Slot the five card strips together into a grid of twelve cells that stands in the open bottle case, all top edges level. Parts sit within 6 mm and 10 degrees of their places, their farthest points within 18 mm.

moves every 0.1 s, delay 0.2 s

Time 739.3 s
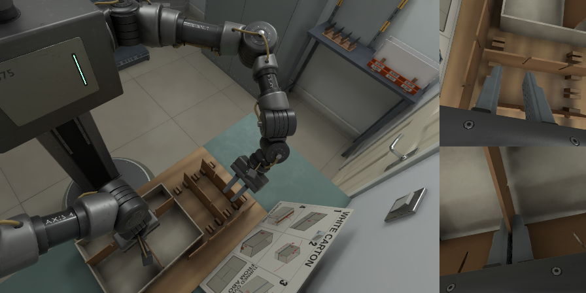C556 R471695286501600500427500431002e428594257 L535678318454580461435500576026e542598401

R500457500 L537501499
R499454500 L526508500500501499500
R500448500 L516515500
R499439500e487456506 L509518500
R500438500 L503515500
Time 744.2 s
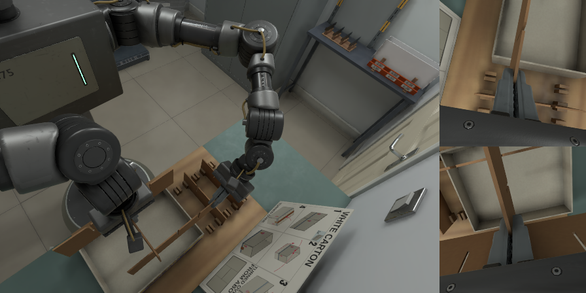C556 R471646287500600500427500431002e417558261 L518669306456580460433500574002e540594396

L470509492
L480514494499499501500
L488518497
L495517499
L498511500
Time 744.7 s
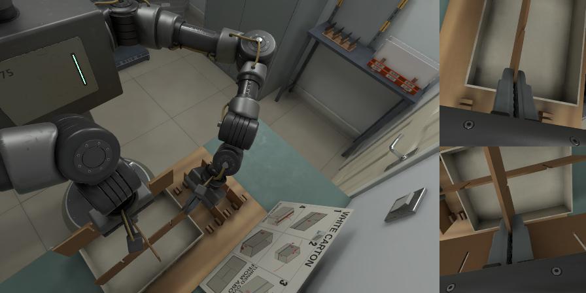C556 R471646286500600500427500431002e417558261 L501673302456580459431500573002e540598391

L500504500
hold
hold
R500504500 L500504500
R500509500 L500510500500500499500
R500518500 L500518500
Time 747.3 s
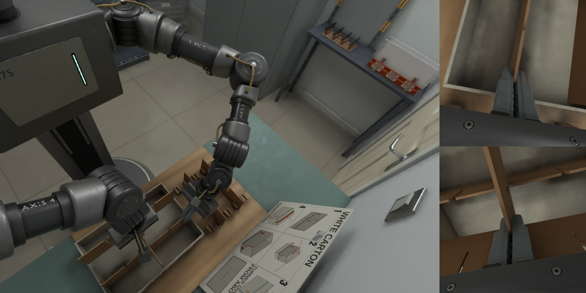C556 R471683286500600500427500431002e426582257 L500694301456580458431501573002e538613387

R500516500
R500519500
R500521500
R500519500
R500516500
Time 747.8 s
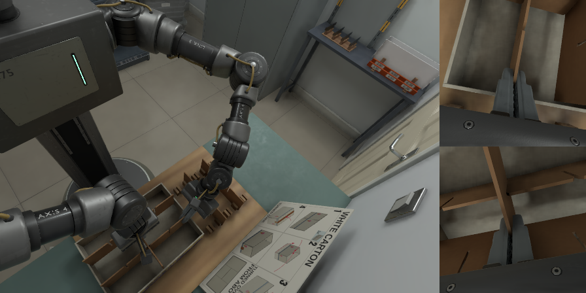C556 R471692286500600500427500431002e427589257 L500694301457580458431501573002e538613387

R500512500
R500509500
R500505500
hold
hold
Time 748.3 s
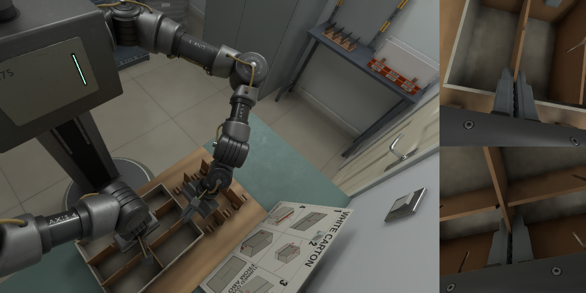C556 R471698286500600500427500431002e428595257 L500694301457580458431501573002e538613387

R500500500
hold
hold
hold
R500500500500500500524 L500502501500500500524
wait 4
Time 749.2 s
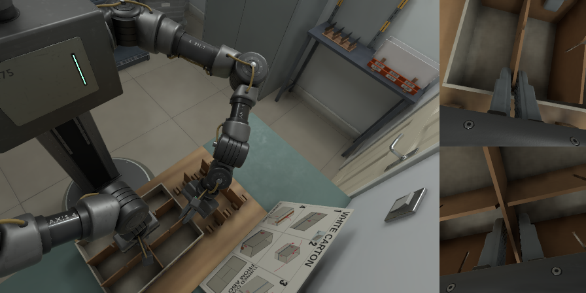C556 R471698286500600500427500431017e428595257 L500695302457580458431501573007e538613388

R500500500
R500497500 L501497501
R500491500 L503491504
R500481500 L507484507501499500500
R500469500502500498500 L512475512501498500500
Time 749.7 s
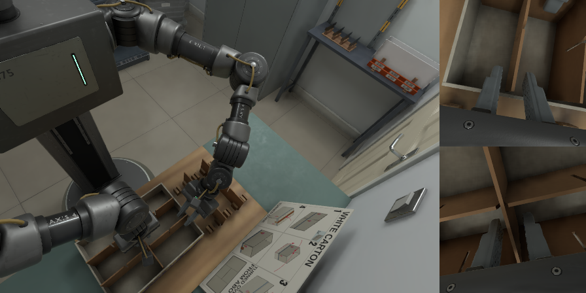C556 R471698286500600500427500431026e428595257 L500695302456580458431501573026e538613388

R500463500507500493500 L514471514502495500500
R498465499514500486500 L513476514505489500500
R498471499520500481500 L510485511509482500500
R498474497524500477500 L508491509513474500500
R498474497527500475500e423524449 L508494509515470500500
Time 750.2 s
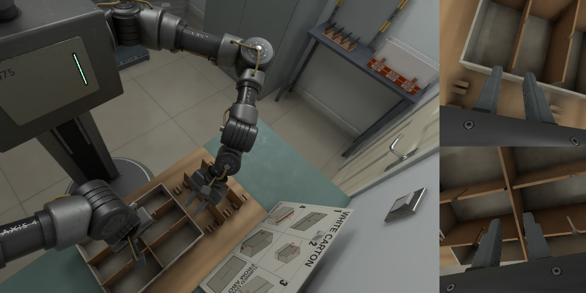C556 R471683287512599511428516432026e420587250 L506684308461582458424497565026e541606395

R497473497527500473500 L509495510516468500500
R497471498527500473500 L509494511516468500500
R497471498527500473500 L508494512515467500500
R497470496527500473500 L508494512515467500500
R496469495527500473500 L508495512516467500500e494482479
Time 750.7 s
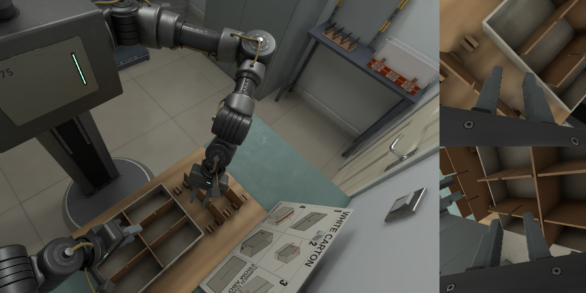C556 R470670286550573547447569450026e384598229 L511681312481592465403487519026e540600394

R495469494527500473500e454543499 L508494513516467500500
R495469494527500474500e464541503 L508494513516468500500
R494472494524500476500 L507494513515468500500
R495479495518500482500 L506495512515470500500e489479475
R497487497512500488500 L505498511513474500500e489481477
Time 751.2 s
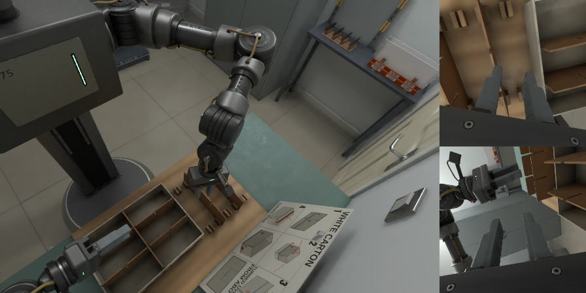C556 R468655283571520567485598486026e358618226 L514678318496599483408490463026e538592385

R499494498 L504505509510480500500e491485482
L502514507507487500500e494497486
L501517504504493500500e497502491
L501516502
L500509500500499500500
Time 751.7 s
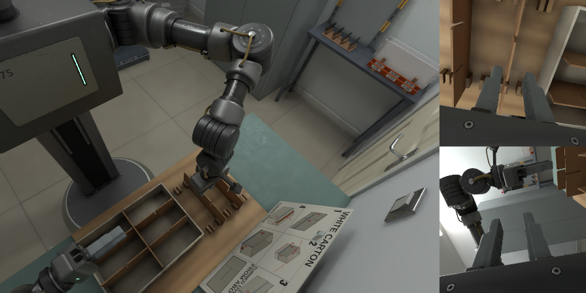C556 R466650282573501569500600499026e354627228 L516679322500600499425499433026e533586376

hold
hold
hold
L500504500
L500509500
L500518500
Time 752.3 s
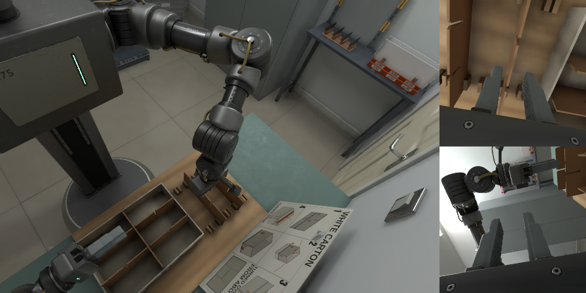C556 R466650282573501569500600500026e354627228 L516683322500600500427500431026e533588375

L500524500
L500529501
L500528501
L500522501
L500515500
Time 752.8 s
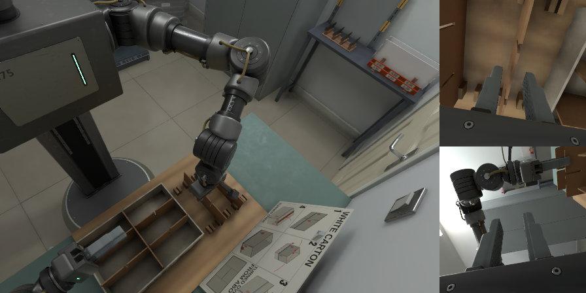C556 R466650282573501569499600500026e354627228 L516692322500600501427500431026e533594373

hold
L500503500
hold
L500500500500500500474
hold
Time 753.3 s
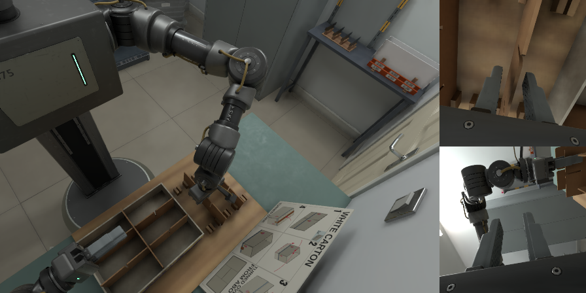C556 R466650282573501569499600500026e354627228 L516699323500600500427500431026e533599372

hold
hold
hold
hold
hold
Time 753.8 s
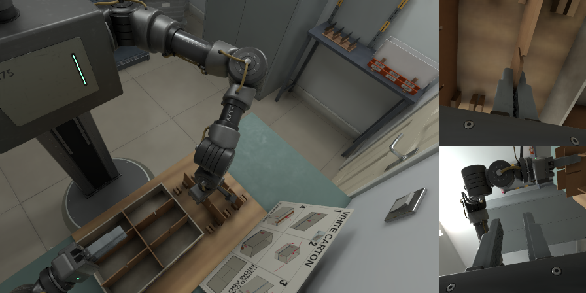C556 R466650282573501569499600500026e354627228 L517699322500600501427500431002e533599372

hold
L500491500500500500506
L500480500
L499464499498500501500
L496455498497500503500
L489453492492500508500e506475523
L482462487487500514500e509486531
L475470480480500520500
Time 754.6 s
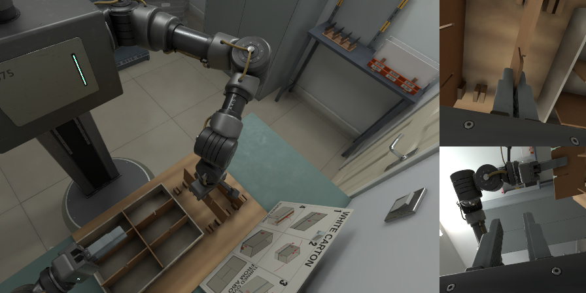C556 R467650282573501569499600500026e354627228 L516687322499600498427498431002e534592376

L470476476475500525500
L468477473472500528500
L468476474472500528500
L468474474472500528500
L467474474472500528500
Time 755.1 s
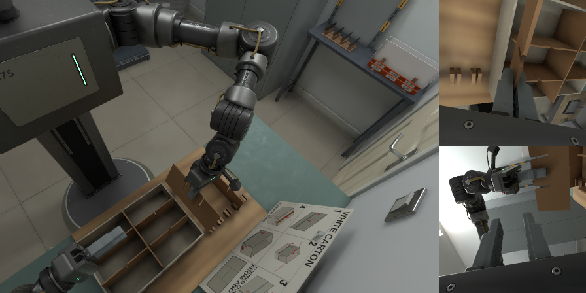C556 R466650282573501569499600500026e354627228 L504672313467589469435454439002e540594394

L468473475471500529500e499550525
L470473476471500529500e495553518
L471472477471500529500e492554509
L474474479473500527500e488556500
L479479484479499521500
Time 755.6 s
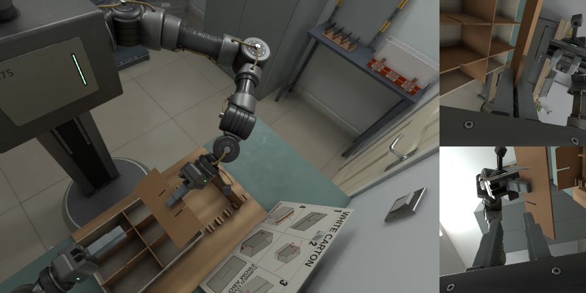C556 R466650282573501569499600499026e354627228 L488659301434543439469410470002e541616407

L486486489485499515500
L493493494492499508500
hold
hold
hold
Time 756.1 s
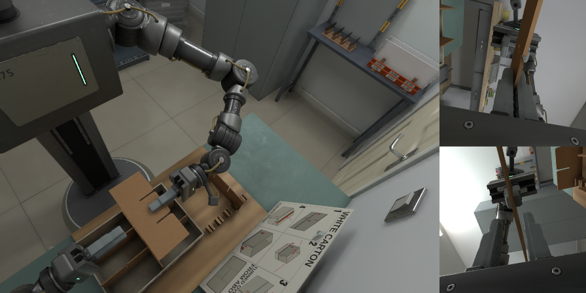C556 R466650282573501569499600500026e354627228 L479650295427501432499400499002e537634407

hold
hold
L499500500
hold
L499500500
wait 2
R502500503
R506500507
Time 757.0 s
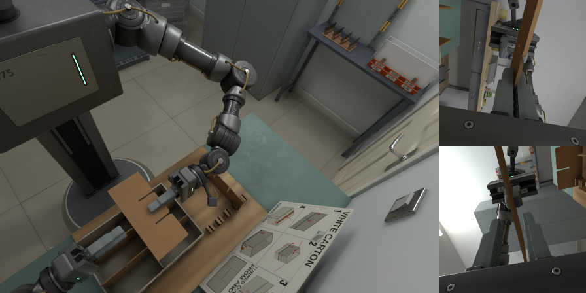C556 R466650282573501569499600500026e354627228 L479650294427500432500400500002e537635406

R511500513501500499500
R516500518
R519501520
R519500520
R515500515
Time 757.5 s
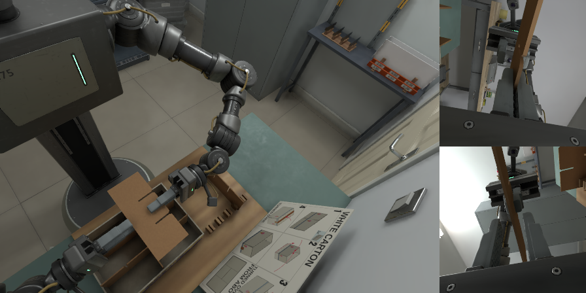C556 R471650287573499569500600500026e358629229 L479650294427500432500400500002e537635406

R510500510
R505500505
hold
hold
R499500500500500500474
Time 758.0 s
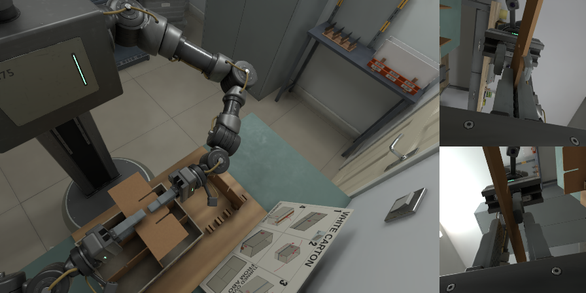C556 R477651292573500569500600500026e366631230 L479650295427500432500400500002e537635406

hold
hold
hold
hold
hold
L500500500499500500524
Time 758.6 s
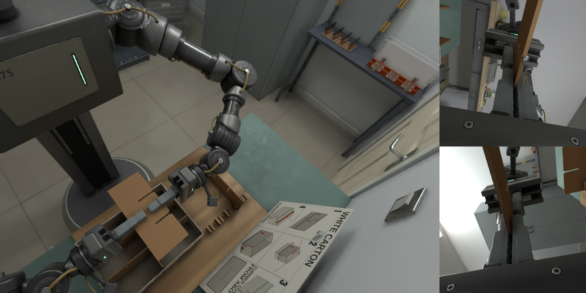C556 R477651292573500569500600500002e366631230 L479650294427500432500400500002e537635406

R500499500500500500506
hold
hold
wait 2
R498500498 L503500504
R493501493 L509500509501500500500
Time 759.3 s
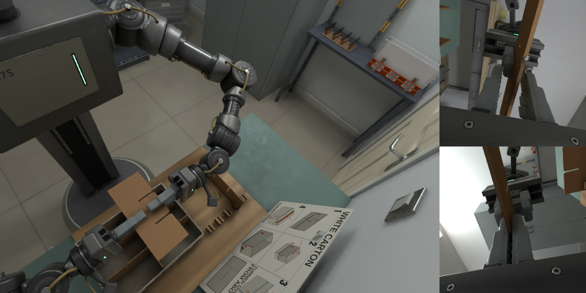C556 R477650292573500569500600500002e366631230 L479650294427500432500400500026e537635406

R489502489497500503500 L519503518504500497500
R486505487493500507500 L529507528509500491500
R488508489488500512500e492468491 L535514533516500484500
R490513491482499518500e501458491 L537520533522500478500
R492515492478499522500e509450492 L536524530526500474500
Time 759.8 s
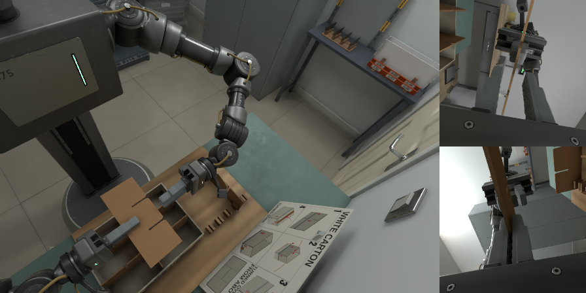C556 R473652288573507568494600495002e362628229 L488652302428510432492401493026e538631413

R491517490475500524500 L537525530528501472500
R490519490474500525500 L538524531529501471500
R489518490474500526500 L539523532529500472500e502451482
R488517489474500526500 L540522533528500471500e499453475
R488515488474500526500 L540522534528500471500e497457469
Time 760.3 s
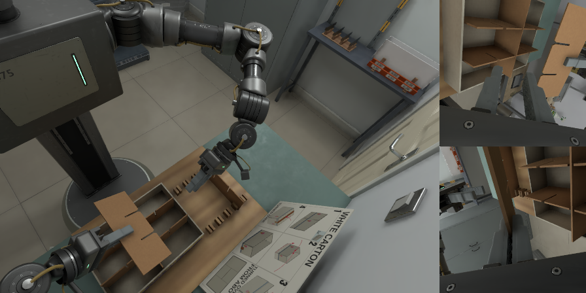C556 R468660284560556557459583461002e366607226 L506663316445565448453424456026e542607416

R488515488474499526500 L540520534528500472500
R488514487474500526500 L540519533528500472500
R488513487475500525500e559459534 L536520529525500475500
R488512488475500524500 L528522523520500480500
R489509490479500521500 L518524516514500487500
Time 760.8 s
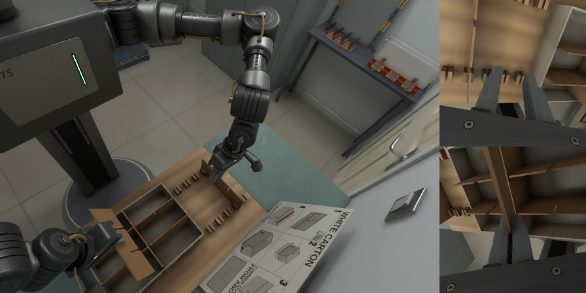C556 R462667278527593526433537436002e388584232 L525673332483597484429477433026e541589404

R492506494485500516500 L510523508508500493500
R495504497491500509500 L504518503
R497503498496500504500 L500510500501500498500
L498502499500501499500
L498499499
